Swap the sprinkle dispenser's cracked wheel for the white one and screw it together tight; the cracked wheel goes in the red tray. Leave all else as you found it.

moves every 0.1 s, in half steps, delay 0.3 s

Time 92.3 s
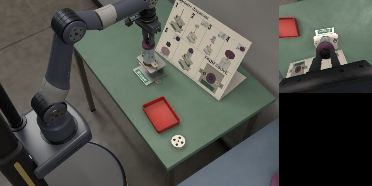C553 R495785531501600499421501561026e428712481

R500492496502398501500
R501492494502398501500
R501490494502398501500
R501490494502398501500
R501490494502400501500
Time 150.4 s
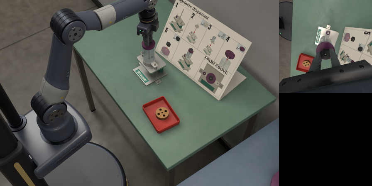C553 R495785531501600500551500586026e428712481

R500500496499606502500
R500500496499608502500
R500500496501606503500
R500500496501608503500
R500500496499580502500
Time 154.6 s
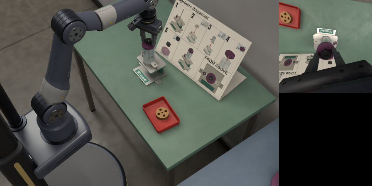C553 R495785530501600500411500546041e428712481

R499498497503396499500
R501500498501394498500
R499500497501394498500
R498500499500394500500
R499498497500394500500
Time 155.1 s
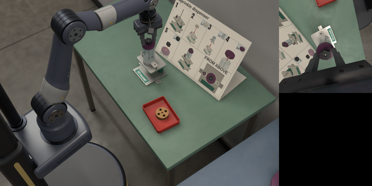C553 R495785530500600500419500441041e428712481

R500498500500428500500
R500498500502470501500
hold
R499498497501500498500
hold
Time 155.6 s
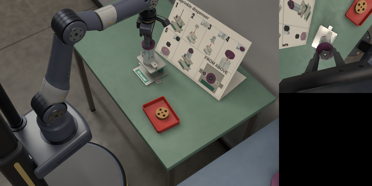C553 R495785530500600500479500402041e429712481

R499498497500500500460
hold
hold
R499500497
R499500497500502500500
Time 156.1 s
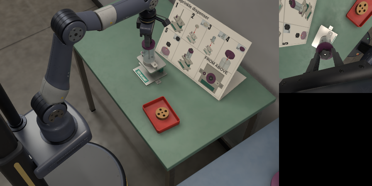C553 R495785530500600500480500402033e428712481

R499500497500532500500
R499500497498576499500
R499500497497600501500
R499500497497606501500
R499500497497606501500
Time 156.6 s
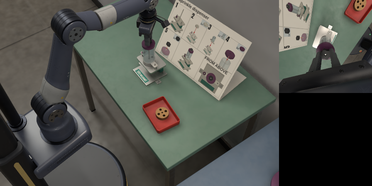C553 R495785531500600501463501407026e429712481

R499500497497604501500
R499500497499604502500
R499500497498606504500
R499500497498608504500
R499500497498606504500
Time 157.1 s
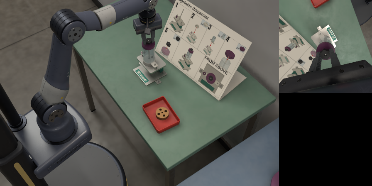C553 R495785531501600501402501481026e428712481

R499500497498606504500
R499500497498606504500
R500500496499604502500
R500500496501606503500
R500500496501604503500
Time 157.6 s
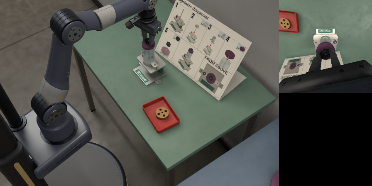C553 R495785531502600500432501573026e428712481

R500500496501606503500
R500500496501604503500
R500500496501608503500
R500500496501604503500
R500500496501606503500
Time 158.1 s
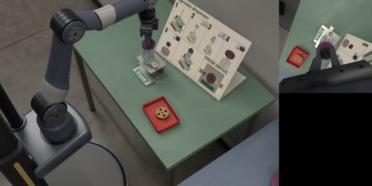C553 R495785531501600499525500597026e428712481

R500500496501606503500
R500500496501604503500
R500500496501604503500
R500500496501606503500
R500500496501604503500
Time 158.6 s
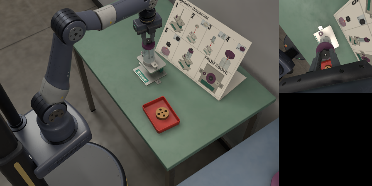C553 R495785531501600499595500531026e428712481

R500500496499604502500
R500500496499574502500
R500500496501530503500
hold
hold
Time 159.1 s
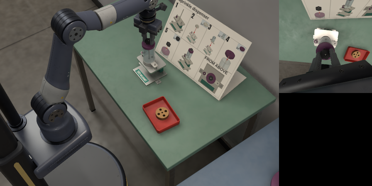C553 R495785531500600500579499439026e429712481

R499498497500500500500
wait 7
R499498497500500500515
hold
hold
hold
R500500500500496500500
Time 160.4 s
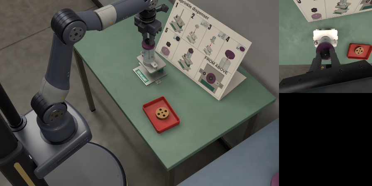C553 R495785531500600500574499433028e428712481

R498500499502464501500
R499500497502422501500
R500498496500398500500
R499500497500396500500
R498500499502396501500
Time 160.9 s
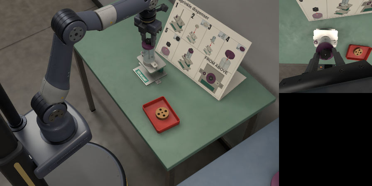C553 R495785531500600500581500442041e429712481

R499498497502396501500
R499498497500394500500
R501498498501394498500
R500500500503394499500
R499500497502394501500
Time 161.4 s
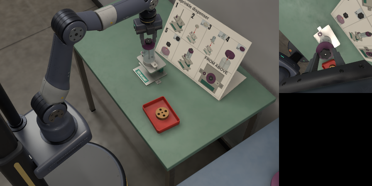C553 R495785530500600500589501545041e429712481

R499498497500398500500
R498498499500394500500
R498498499500394500500
R501500498503396499500
R501500498503394499500
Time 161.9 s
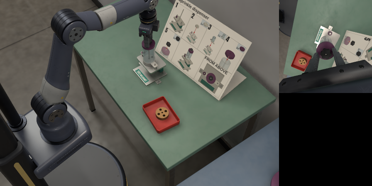C553 R495785530500600500519500598041e429712481

R498498499500394500500
R498498499500396500500
R499500497500396500500
R499500497501394498500
R498498499503394499500
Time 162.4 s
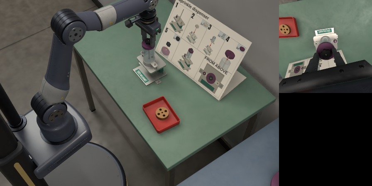C553 R495785530500600500427500568041e428712481

R498498499502396501500
R501498498500396500500
R501500498501394498500
R499498497501394498500
R499498497500396500500
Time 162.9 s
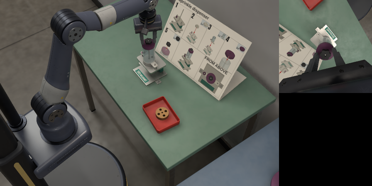C553 R495785530500600501403500476041e428712481

R498498499500400500500
R498500499502430501500
hold
R501500498500496500500
hold
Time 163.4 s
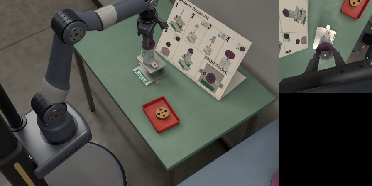C553 R495785530500600500468500405041e429712481

R499498497501500498460
hold
R498498499
hold
R499500497499504502500
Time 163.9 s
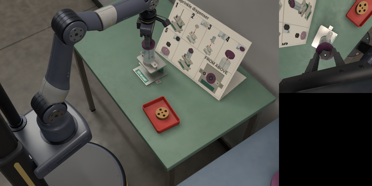C553 R495785530500600500480500402037e429712481

R499500497499536502500
R499500497497578501500
R499500497497600501500
R499500497497604501500
R499500497497606501500
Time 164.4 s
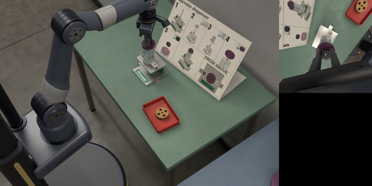C553 R495785531500600501469501405026e428712481

R500500496499606502500
R500500496498604504500
R500500496498606504500
R499500497498606504500
R499500497498606504500
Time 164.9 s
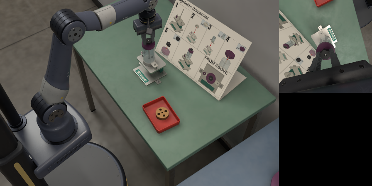C553 R495785531501600501404501473026e428712481

R499500497498606504500
R500500496498604504500
R500500496498606504500
R500500496501606503500
R500500496501604503500
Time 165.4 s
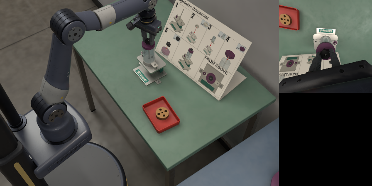C553 R495785531502600500426501567026e428712481

R500500496501606503500
R500500496501606503500
R500500496501606503500
R500500496501604503500
R500500496501606503500
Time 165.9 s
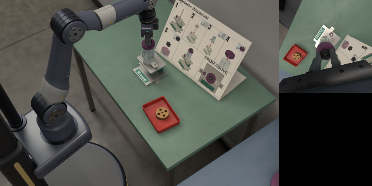C553 R495785531501600500517500598026e428712481

R500500496499604502500
R500500496499604502500
R500500496501604503500
R500500496501606503500
R500500496499606502500
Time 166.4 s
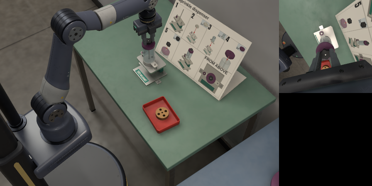C553 R495785531501600499593500538026e428712481

R500500496499602502500
R500500496499568502500
R500500496499528502500
hold
hold
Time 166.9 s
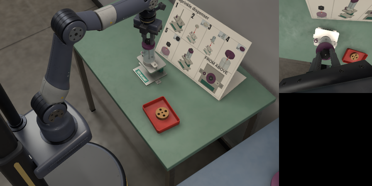C553 R495785531500600500582500443026e429712481

R499498497500500500500
hold
hold
hold
R499498497500500500500
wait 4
R499498497500500500515
hold
hold
hold
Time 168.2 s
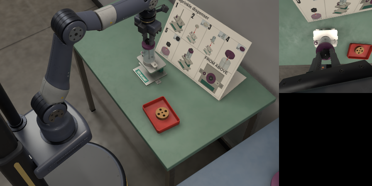C553 R495785531500600500574500433026e428712481

R498500499502478501500
R499500497501436503500
R500500496500404500500
R501500498501396498500
R498498499500396500500
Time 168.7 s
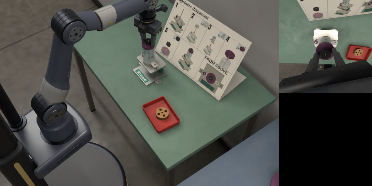C553 R495785530500600500582500443041e428712481

R498498499500394500500
R501498498502396501500
R501498498502394501500
R499500497502394501500
R498500499501394498500
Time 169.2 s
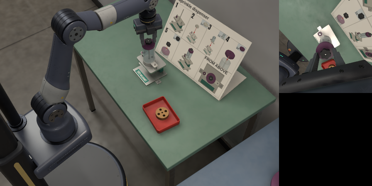C553 R495785530500600499593500537041e429712481

R498498499501394498500
R498498499502396501500
R499498497502394501500
R501500498500394500500
R501500498500394500500
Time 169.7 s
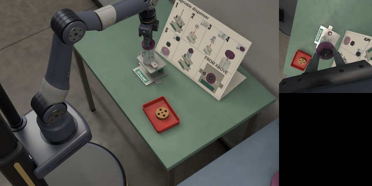C553 R495785530501600500518500598041e428712481

R498500499500394500500
R499498497503394499500
R499498497503394499500
R499498497500394500500
R498498499500396500500
